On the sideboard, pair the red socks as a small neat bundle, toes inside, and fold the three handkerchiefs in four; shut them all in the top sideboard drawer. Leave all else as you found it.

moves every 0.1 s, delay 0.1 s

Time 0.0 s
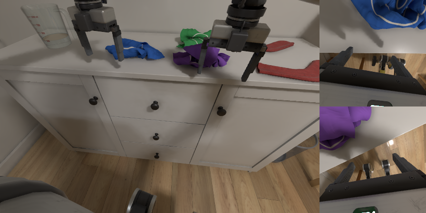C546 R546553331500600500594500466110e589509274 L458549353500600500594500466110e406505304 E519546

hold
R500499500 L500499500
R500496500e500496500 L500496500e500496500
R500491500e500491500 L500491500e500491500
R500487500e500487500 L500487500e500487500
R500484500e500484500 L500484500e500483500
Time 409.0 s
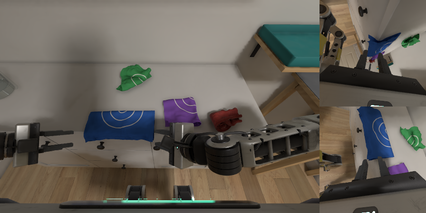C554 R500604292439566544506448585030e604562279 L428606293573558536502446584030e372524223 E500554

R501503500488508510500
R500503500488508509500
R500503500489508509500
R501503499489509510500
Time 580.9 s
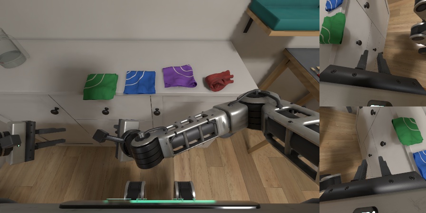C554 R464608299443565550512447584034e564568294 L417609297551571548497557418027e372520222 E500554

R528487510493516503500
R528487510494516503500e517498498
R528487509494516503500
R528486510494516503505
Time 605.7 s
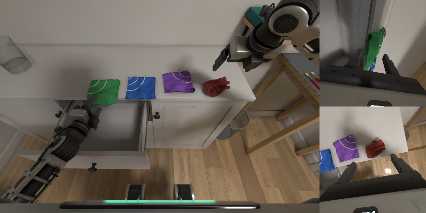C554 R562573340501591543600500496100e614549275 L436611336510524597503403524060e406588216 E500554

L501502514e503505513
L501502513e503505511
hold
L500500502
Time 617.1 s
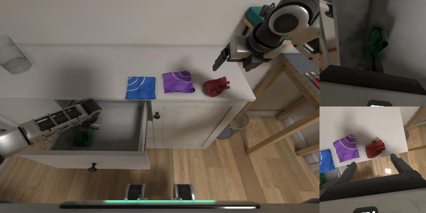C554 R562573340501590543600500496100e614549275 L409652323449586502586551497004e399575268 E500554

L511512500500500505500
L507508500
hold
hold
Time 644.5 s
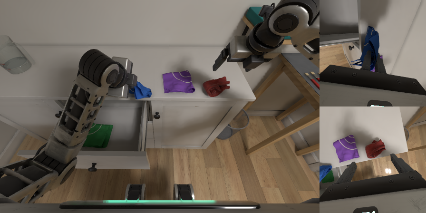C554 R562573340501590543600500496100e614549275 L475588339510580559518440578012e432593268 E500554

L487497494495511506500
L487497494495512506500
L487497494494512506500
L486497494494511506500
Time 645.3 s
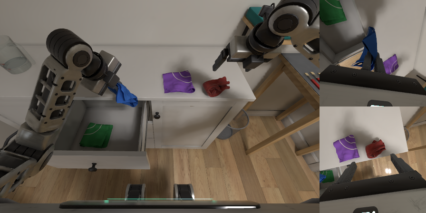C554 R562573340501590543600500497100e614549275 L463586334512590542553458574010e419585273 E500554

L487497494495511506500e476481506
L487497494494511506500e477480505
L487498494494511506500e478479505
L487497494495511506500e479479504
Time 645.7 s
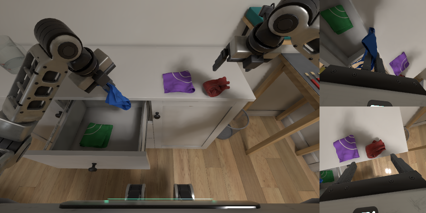C554 R562573340501590543600500496100e614549275 L458585331509594533568470567010e408577276 E500554

L486498494495511506500e480480502
L485501495495511506500e481480500
L484505495494511506500e481480498
L483507495494511506500e481481496
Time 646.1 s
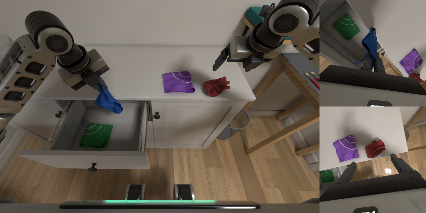C554 R563573340501590543600500496100e614549275 L452585329505597525581481556005e400568277 E500554

L482507496495511506500e483482495
L482507496495511506500e484482495
L483507495495511506500e485482495
L483507495495511506490e487484495
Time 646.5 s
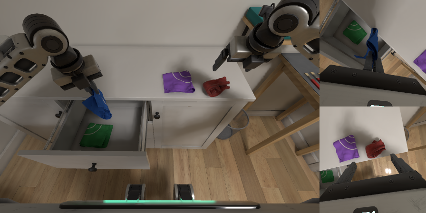C554 R562573340501590543600500496100e614549275 L444588327500599517590493543005e392560275 E500554

L482507496495511506500e491489496
L482507496495512506500e494493496
L483508495494512506500
L483507495495511506500
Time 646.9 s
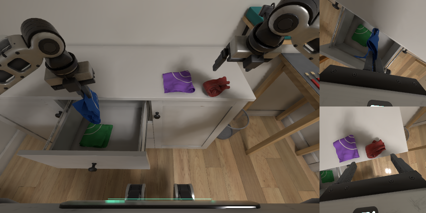C554 R562573340501590543600500496100e614549275 L436591325494599510596504527004e388554273 E500554

L482507496495511506500
L482507495495511507500
L482507495495511507500
L483507496495512506500
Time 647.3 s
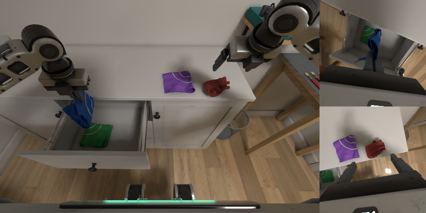C554 R562573340501590543600500496100e614549275 L429594323485599504598514510004e386553271 E500554

L483509496495511506500
L483516497497507505500
L483524499499502504500
L484527500500500503500
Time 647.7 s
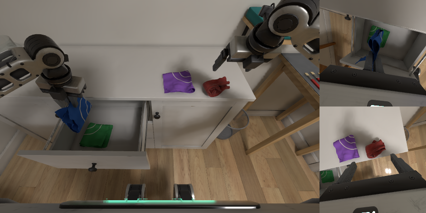C554 R562573340501590543600500496100e614549275 L421600322478598501598522497004e385552269 E500554

L484527500500500503500
L484528500500500503500
L484528500500500503500
L484528500501501503500
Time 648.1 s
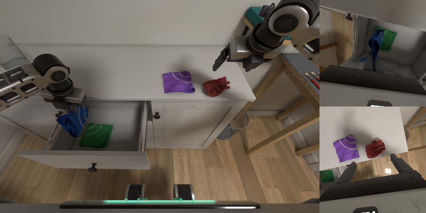C554 R562573340501590543600500496100e614549275 L414612322474597500596526497004e384554266 E500554

L484527500501501503500
L484527500500500503500
L485525500500500503500
L491516500
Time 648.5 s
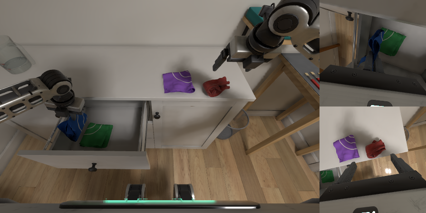C554 R562573340501590543600500496100e614549275 L407624322470595501595530497004e384557264 E500554

hold
L500500500
L500500499
hold
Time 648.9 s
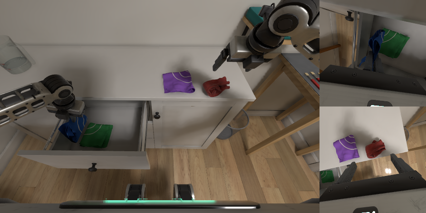C554 R562573340501590543600500496100e614549275 L406626322469595501595531497004e384558263 E500554

hold
hold
hold
hold
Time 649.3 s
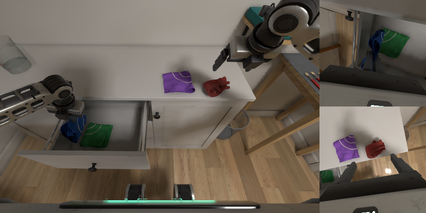C554 R562573340501590543600500496100e614549275 L406626322469595501595531497004e384558263 E500554

hold
hold
hold
hold
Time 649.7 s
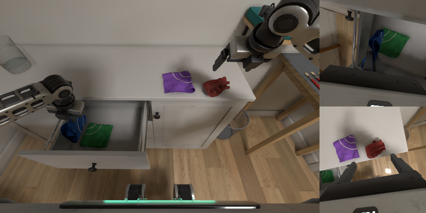C554 R562573340501590543600500496100e614549275 L406626322469595501595531497004e384558263 E500554

hold
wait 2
L497506501500500501500
L494513502500500503500
L493516502500500503500
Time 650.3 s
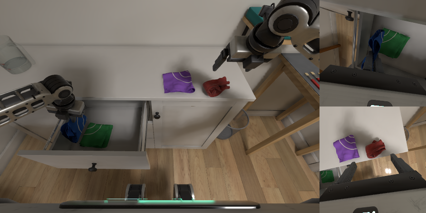C554 R562573340501590543600500496100e614549275 L405627322468595501595532497004e384558263 E500554

L493515503500500503500
L494515502500500503500
L495516502500501504500
L498515501500501504500
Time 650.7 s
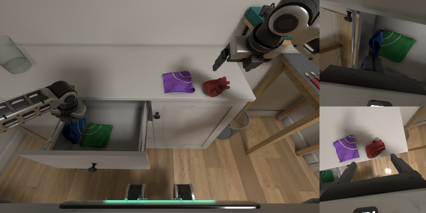C554 R562573340501590543600500496100e614549275 L403634323464593501593536497004e386561264 E500554

L503514501500500505500
L506514501501500505500
L507514501501500505500
L506514501500500505500
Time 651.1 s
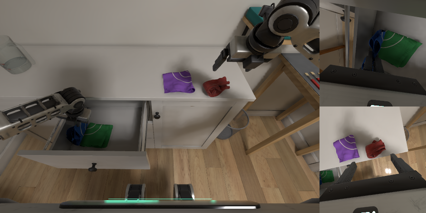C554 R562573340501590543600500496100e614549275 L403640324458591501591542497004e390565266 E500554

L506514501500500505500
L509513500500500505500
L512511500500500505500
L513510500500500505500
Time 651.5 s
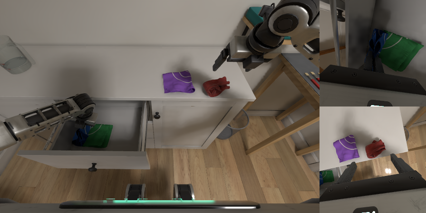C554 R562573340501590543600500496100e614549275 L406646324452588502588548497004e395570269 E500554

L513510500500500504500
L513511500500500504500
L512510500500500505500
L509506500
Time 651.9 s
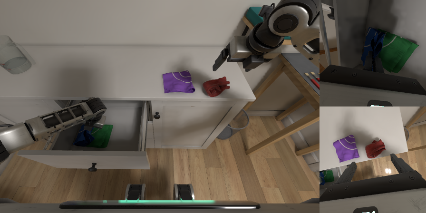C554 R562573340501590543600500496100e614549275 L412651324446584502584554497004e401574271 E500554

hold
hold
hold
hold
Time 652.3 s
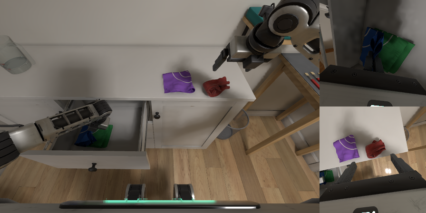C554 R562573340501590543600500496100e614549275 L414652324444583502583556498004e404576272 E500554

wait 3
L503501500500500502500
L507502500500500503500
L509502500500500503500
L508502500500500503500
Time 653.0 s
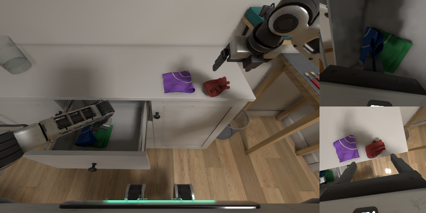C554 R562573340501590543600500496100e614549275 L416653324442582501582558498004e405577273 E500554

L509503500500500504500
L508503500500500504500
L507503500
L506504500500500502500
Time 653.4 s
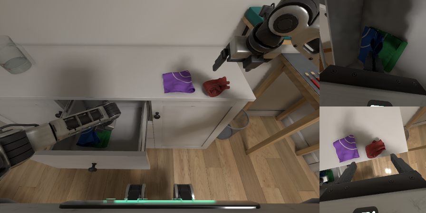C554 R562573340501590543600500496100e614549275 L419654324438579502579562498004e410579275 E500554

L506506499
L506506500500501502500
L505505500
L505505500500500502500
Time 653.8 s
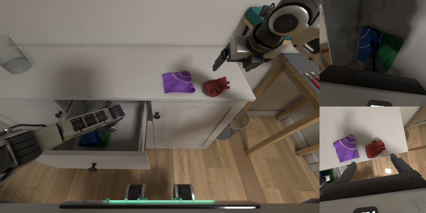C554 R562573340501590543600500496100e614549275 L422657324437577502577563497004e413580276 E500554

L504506499
L504507500500500501500
L503508500501500501500
L504507500
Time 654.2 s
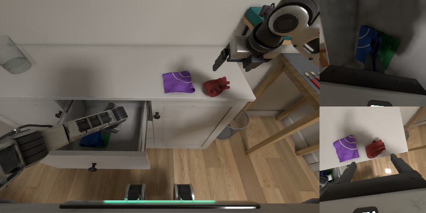C554 R562573340501590543600500496100e614549275 L424659324435576502576565498004e416582276 E500554

L502504499500500501500
hold
hold
L500500500
L500500500500500500510
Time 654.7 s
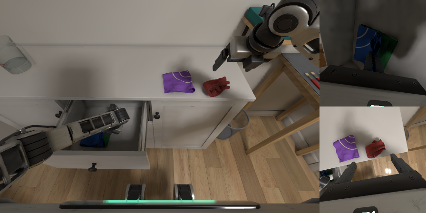C554 R562573340501590543600500496100e614549275 L424661323435576502576565498004e418583276 E500554

L501500500500500500503
L501499500
L502499500500500500505
L502499500500500500510
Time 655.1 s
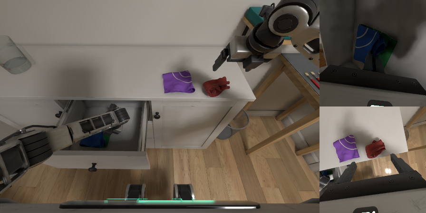C554 R562573340501590543600500496100e614549275 L425661323435576502576565498005e419583276 E500554

L502499500
L502498501
L505496500
L507495500500500499500
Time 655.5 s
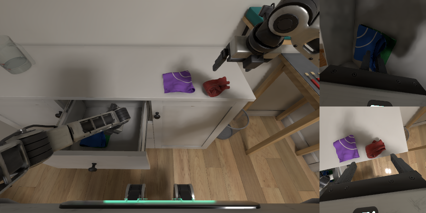C554 R562573340501590543600500496100e614549275 L426660323435576502576565498015e419583276 E500554

L508495500
L508494500500500498503
L509494500
L508494500500500498500
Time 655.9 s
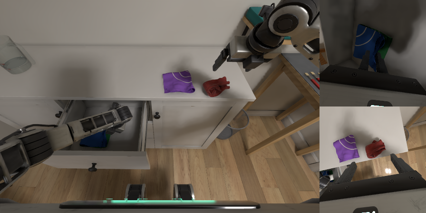C554 R562573340501590543600500496100e614549275 L429657323436577502577564498018e419582277 E500554

L509491500500500497500
L509488499500500496500
L510487499500500496500
L510487499499500496500e493494502
